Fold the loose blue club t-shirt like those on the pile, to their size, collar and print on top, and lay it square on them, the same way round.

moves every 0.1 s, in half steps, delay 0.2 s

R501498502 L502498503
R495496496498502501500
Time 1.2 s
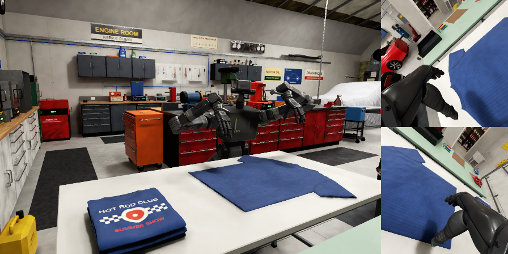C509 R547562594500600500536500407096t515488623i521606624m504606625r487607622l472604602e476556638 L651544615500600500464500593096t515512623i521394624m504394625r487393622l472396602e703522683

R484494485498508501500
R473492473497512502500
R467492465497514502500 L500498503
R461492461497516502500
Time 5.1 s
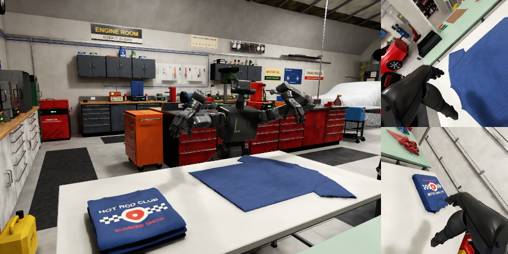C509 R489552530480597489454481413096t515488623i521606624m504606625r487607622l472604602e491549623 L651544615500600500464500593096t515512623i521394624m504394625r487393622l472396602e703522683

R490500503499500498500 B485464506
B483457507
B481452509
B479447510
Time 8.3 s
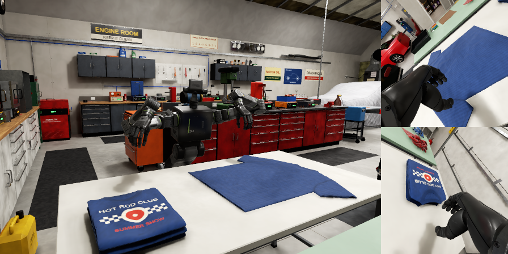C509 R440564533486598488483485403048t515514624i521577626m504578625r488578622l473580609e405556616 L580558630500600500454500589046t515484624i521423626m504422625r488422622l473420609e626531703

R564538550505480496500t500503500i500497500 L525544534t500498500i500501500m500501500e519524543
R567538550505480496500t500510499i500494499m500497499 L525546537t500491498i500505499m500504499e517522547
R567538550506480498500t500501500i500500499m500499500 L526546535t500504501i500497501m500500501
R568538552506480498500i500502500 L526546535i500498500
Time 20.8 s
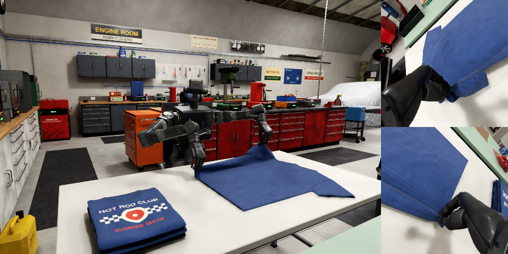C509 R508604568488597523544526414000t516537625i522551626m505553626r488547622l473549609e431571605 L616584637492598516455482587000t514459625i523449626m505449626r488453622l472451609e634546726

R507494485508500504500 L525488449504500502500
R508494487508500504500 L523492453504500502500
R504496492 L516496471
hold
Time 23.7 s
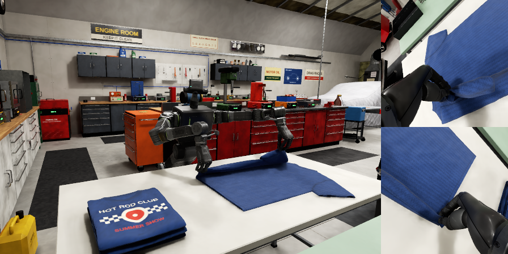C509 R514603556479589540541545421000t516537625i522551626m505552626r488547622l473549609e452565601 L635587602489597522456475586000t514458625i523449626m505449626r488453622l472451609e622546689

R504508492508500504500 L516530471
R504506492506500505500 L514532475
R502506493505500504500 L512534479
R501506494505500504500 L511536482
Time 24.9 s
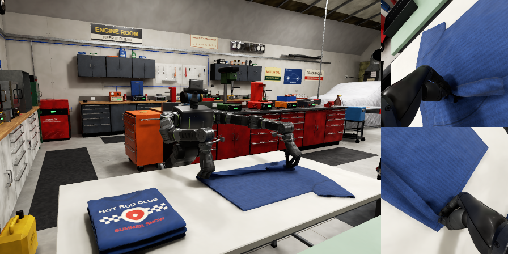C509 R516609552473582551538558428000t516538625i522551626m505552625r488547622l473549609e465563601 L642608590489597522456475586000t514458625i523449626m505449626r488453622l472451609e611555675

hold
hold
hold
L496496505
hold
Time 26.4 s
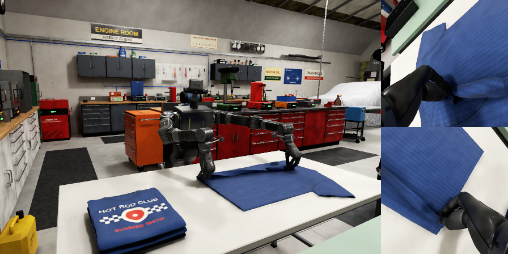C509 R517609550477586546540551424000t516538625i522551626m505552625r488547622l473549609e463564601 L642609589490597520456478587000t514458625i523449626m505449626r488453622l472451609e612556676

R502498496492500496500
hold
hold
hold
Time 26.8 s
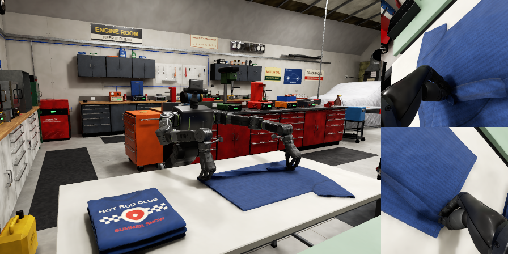C509 R518610548480590539542544420000t516538625i522552626m505552626r488547622l473549609e459566601 L642610589491598518455480587000t514459625i523449626m505449626r488453622l472451609e613557677

hold
hold
R497500502
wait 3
R500496500496500498500 L500496500499500498500t505464481
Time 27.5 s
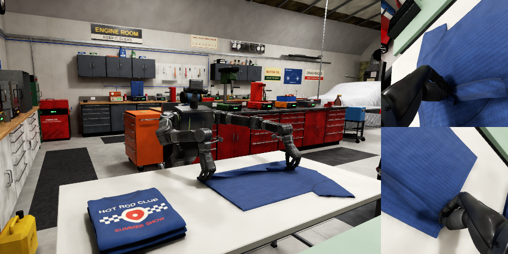C509 R518610548480590539542544420000t516538625i522552626m505552626r488547622l473549609e459566601 L642610589491598518455480587000t514459625i523449626m505449626r488453622l472451609e613557677

R502496499493500498500t502526488i498489495m500498497r499507501l499506501 L500496500496500498500t504476489i497510495m499502497r499493501l498494501
R500496497492500496500t500501497i499510501m499511500r499519501l497520501 L500496497495500496500t502503498i499491500m499486500r499481501l498483501
R502496496491500494500t499482499i500523500m499522500r499526500l498526500 L503496498493500498500t501522500i500478500m499480501r500474500l500475500
R504496495490500493500t500476500i499522499m500520500r500519500l501522499 L502496496492500496500t502527500i499479500m500483500r500481500
R504496495488500494500i499518498m500515500r501508499 L502496496492500496500t501524500i499481499m500486500r501492499
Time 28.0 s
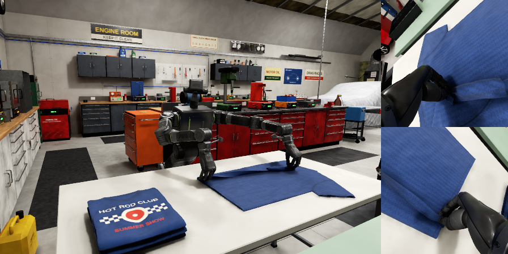C509 R519610547481592535542540419001t515539624i522554626m504556625r487554623l471555610e457566601 L642610588492598516454482587000t513457624i521447626m504445625r487446623l470445610e614557678

R502496493488500494500t500491500i499507499m500505500r501506499l502506499 L501496494492502496500t500510499i499492499r501494499l502493499e504496502
R502496493487500492500i500502500 L504496495492500496500t500502500
R504496492485500493500 L502496493491500494500
R504496492485500493500t500501500 L502494493491500494500r500498500l500499500
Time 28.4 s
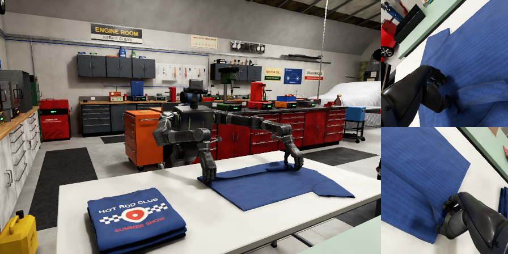C509 R520610545486595527544530416045t515517624i521577625m504577625r487574622l473578609e453568601 L644609586495599510454489588045t515484624i521424625m504424625r488426622l472423609e616557680

R505496494487500492500i500499500 L501496494492500496500
R502496493487500492500 L504496495490500497500
R502496493487500492500 L504496495490500497500
R504496495488500494500 L504496495492500496500
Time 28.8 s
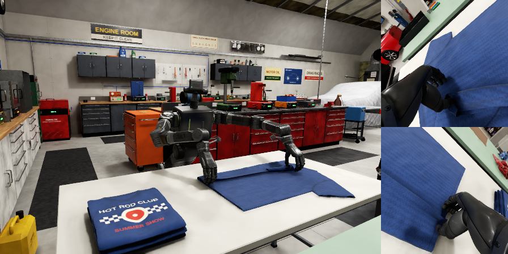C509 R521610543491598517545519413044t515517624i521577626m504576625r487577622l473579609e450569601 L645609584498600504454496589045t515483624i521423625m504423626r488423622l473421609e617557681

R504496495488500494500 L502496496492500496500
R502498496489500496500 L502496496492500496500
R502498496491500494500 L502496496495500496500
R503496498492500496500 L500496497496500498500
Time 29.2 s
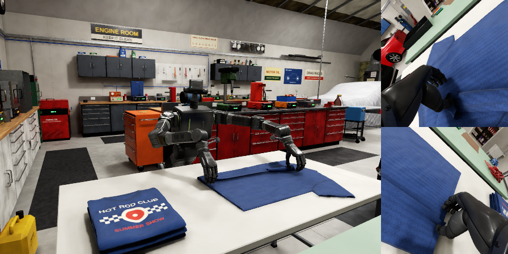C509 R522609541496600509546510412044t515517624i521576626m504576625r487577622l473579609e447571602 L646609582501600498454502589045t515483624i521423625m504423626r488423622l473421609e618558683

hold
R498498501
hold
hold
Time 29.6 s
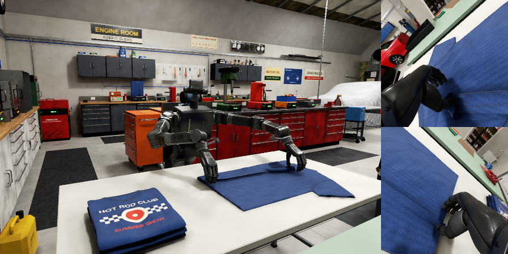C509 R523609540498600504546505411044t515517624i521576626m504576625r487577622l473579609e446571602 L646608581502600495454505589045t515483624i521423625m504423626r488423622l473421609e618558683

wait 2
B504500500
B514500501
B527501502
B536501503
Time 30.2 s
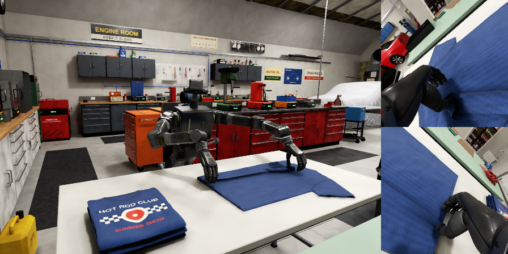C509 R523608539498600504546504411044t515517624i521576626m504576625r487577622l473579609e447571600 L647607580502600495454506589045t515483624i521423625m504423626r488423622l473421609e619558681

B537500503
B530500502
B517500501
hold
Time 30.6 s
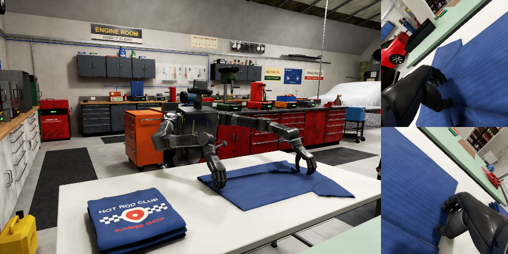C509 R533611524497600505547506412044t515517624i521576626m504576625r487577622l473579609e455571586 L656610566502600496453504588045t515483624i521423625m504423626r488423622l473421609e626558668

hold
hold
hold
hold
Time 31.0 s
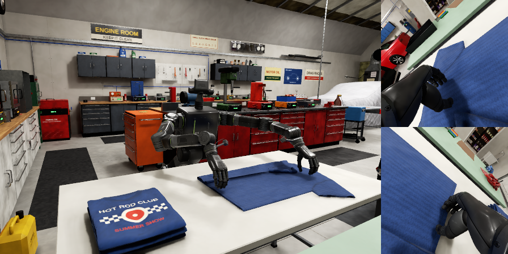C509 R532608525498600504547504412044t515517624i521576626m504576625r487577622l473579609e455571585 L656607568503600495453506588045t515483624i521423625m504423626r488423622l473421609e627558668

hold
hold
hold
hold
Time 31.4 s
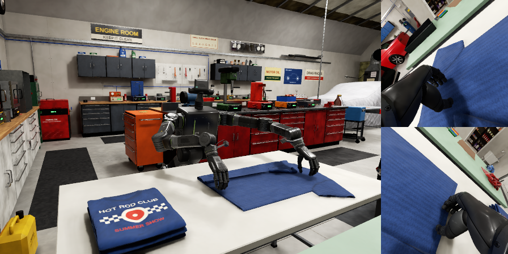C509 R533609524498600505547505412044t515517624i521576626m504576625r487577622l473579609e456571585 L656609566502600496453505588045t515483624i521423625m504423626r488423622l473421609e627558668

hold
L492480509491500494500
L482462516479500488500
L476454528475500486500
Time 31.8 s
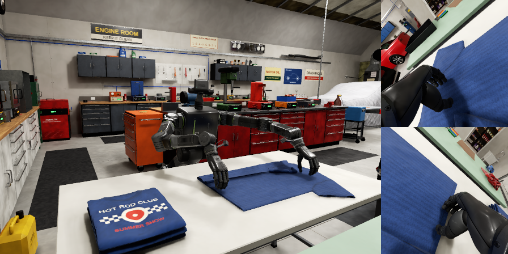C509 R533609524498600504547505412044t515517624i521576626m504576625r487577622l473579609e456571585 L656608567503600495453506588045t515483624i521423625m504423626r488423622l473421609e627558668

L471462531475502486500
L469474535476502488500
L466486538476502491500
L461492549476504491500
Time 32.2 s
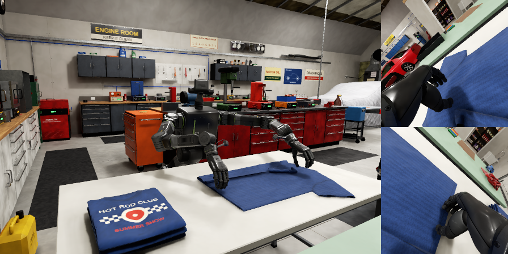C509 R533609524498600504547505412044t515517624i521576626m504576625r487577622l473579609e456571585 L651600571513597478455526586045t515483624i521423625m504423626r488423622l473421609e635556681

L457498559474506489500e523522575
L449500570474508489500e519524580
L446504575476510491500e515528584
L451502566480512493500e509524573
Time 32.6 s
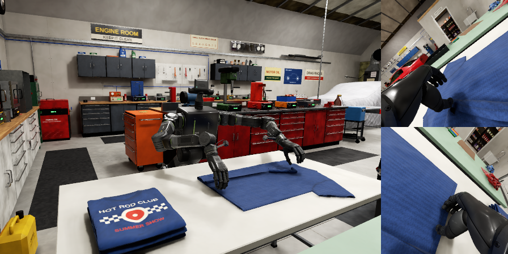C509 R533609524498600504547505412044t515517624i521576626m504576625r487577622l473579609e456571585 L644599581519590460460544581045t515483624i521423625m504423626r488423622l473421609e640560695

L462504550485512493500
L475510531494508495500
L486518518499506498500
L492524509500506500500
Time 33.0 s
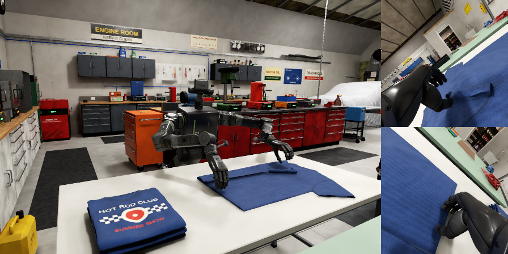C509 R533609524498600504547505412044t515517624i521576626m504576625r487577622l473579609e456571585 L635600593521582447469557577045t515483624i521423625m504423626r488423622l473421609e642565711

L493530508500506500500
L495526506500504500500
L495520504
L496510495500502500500
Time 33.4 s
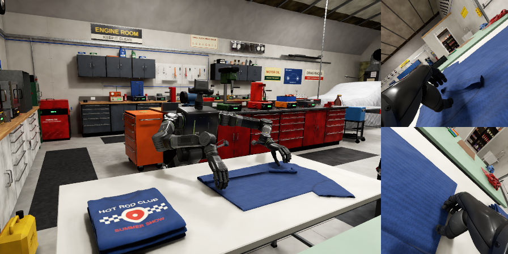C509 R533609524498600504547505412044t515517624i521576626m504576625r487577622l473579609e456571585 L633606594519582446473557578045t515483624i521423625m504423626r488423622l473421609e642568714

L497502485
L498496474
L500496463
L502496456
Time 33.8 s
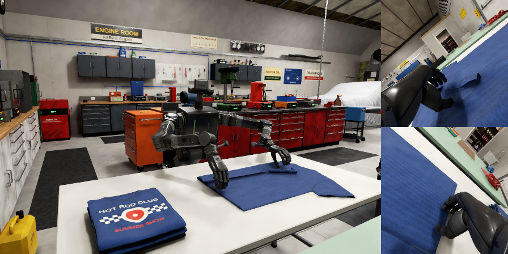C509 R533609524498600504547505412044t515517624i521576626m504576625r487577622l473579609e456571585 L632608592518582446473557578045t515483624i521423625m504423626r488423622l473421609e642569711

L503496453e494498452
L504496455
L505496456
L505496459
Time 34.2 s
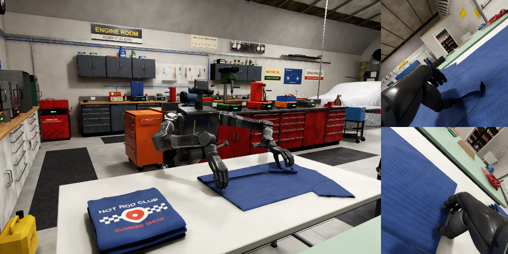C509 R533609524498600504547505412044t515517624i521576626m504576625r487577622l473579609e456571585 L633607583518582446474557578045t515483624i521423625m504423626r488423622l473421609e641570704

L505496459503498500500
L503496460504498502500
L505496459506496501500
L506494461506496501500
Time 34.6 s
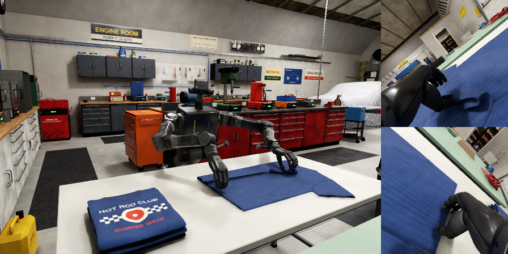C509 R533609524498600504547505412044t515517624i521576626m504576625r487577622l473579609e456571585 L635607573518584448473555579045t515483624i521423625m504423626r488423622l473421609e639569694

L506494461507496502500
L507496462508496504500e483478450
L507496462510496503500
L505494476506496501500
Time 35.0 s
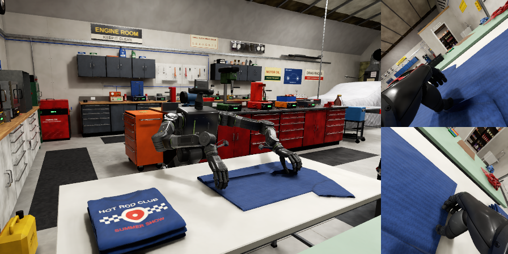C509 R533609524498600504547505412044t515517624i521576626m504576625r487577622l473579609e456571585 L636607566518586452470551580045t515483624i521423625m504423626r488423622l473421609e637568687

L500496493
hold
hold
hold
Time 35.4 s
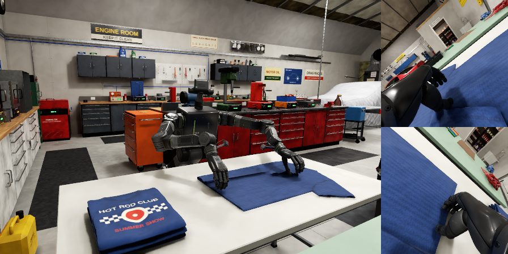C509 R533609524498600504547505412044t515517624i521576626m504576625r487577622l473579609e456571585 L637607561518588456468548582045t515483624i521423625m504423626r488423622l473421609e634564680

hold
B503501498
B511502493
B523505486
L502504496 B534507479
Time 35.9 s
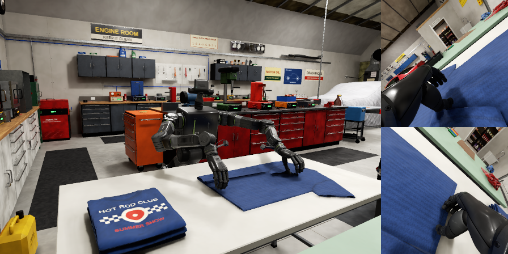C509 R533609524498600504547505412044t515517624i521576626m504576625r487577622l473579609e456571585 L637607561518588455468548582045t515483624i521423625m504423626r488423622l473421609e635565680

B543509474
B549510471
B551510469
B551510469
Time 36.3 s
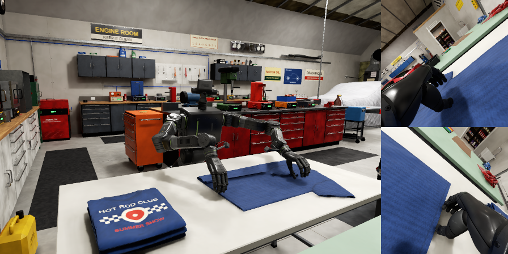C509 R531610509498600505541505409044t515517624i521576626m504576625r487577622l473579609e459572574 L637607539515588454473548584045t515483624i521423625m504423626r488423622l473421609e644565654

B546509472
B540508476
B530506481
B519504487
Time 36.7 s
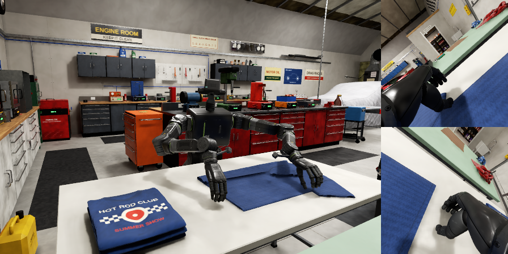C509 R527610492498600505533505406044t515517624i521576626m504576625r487577622l473579609e460571564 L636607513511588453480548586045t515483624i521423625m504423626r488423622l473421609e651565631

B508501495
hold
hold
hold
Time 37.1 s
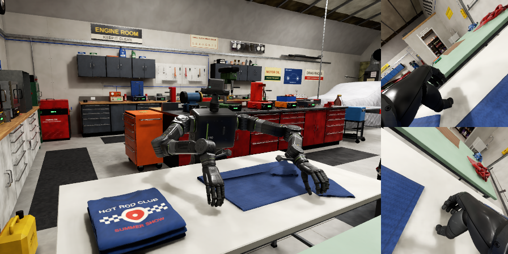C509 R524609484498600505529505404044t515517624i521576626m504576625r487577622l473579609e459571559 L634607500509588453484548586045t515483624i521423625m504423626r488423622l473421609e654564618

hold
hold
hold
hold
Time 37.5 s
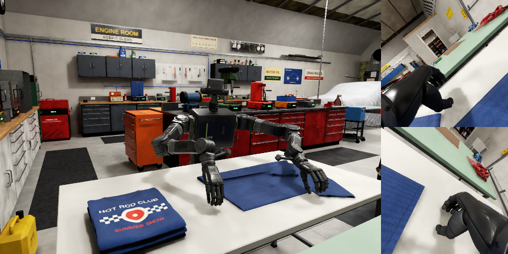C509 R524609484499600505529505405044t515517624i521576626m504576625r487577622l473579609e460571559 L634607501509588453484548586045t515483624i521423625m504423626r488423622l473421609e654565618

hold
hold
hold
R512492503497496500500 L520490507507504500500
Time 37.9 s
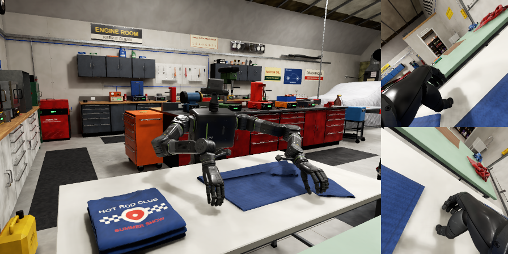C509 R524609484499600505529505404044t515517624i521576626m504576625r487577622l473579609e460571559 L634607501509588453484548586045t515483624i521423625m504423626r488423622l473421609e654565618

R526486505496494498500 L542482514514508502500
R535484507496492498500 L556476518517508503500
R536486505496492498500 L555482521518508504500
R534490505496492498500 L554486520517508503500
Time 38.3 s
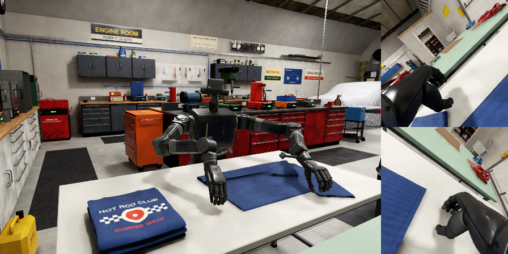C509 R528608484499600503533503406044t515517624i521576626m504576625r487577622l473579609e462571558 L641605503507591460487541590045t515483624i521423625m504423626r488423622l473421609e656558620

R531492505497494500500 L553488518517508503500
R532494503497494500500 L551492519518508501500e500476500
R532494503497494500500 L550494518517510503500e498486497
R531498505500494500500 L550496518516510501500
